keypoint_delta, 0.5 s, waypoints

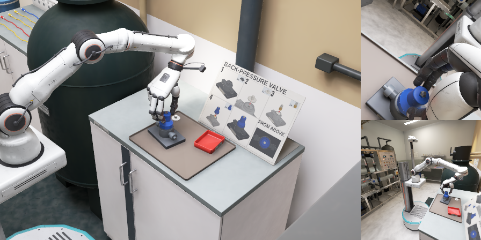R -40 1074 1511, 2 100 -1, -67 1 -74, 44, tips 21 34 176, 33 99 178, 9 99 178, -14 57 94, -31 56 84. Camera 2055, 1 59 81, 100 -2 0

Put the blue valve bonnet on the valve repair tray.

R501501498507500447491501552t500511499i500494499m500493499r500501500l501501500
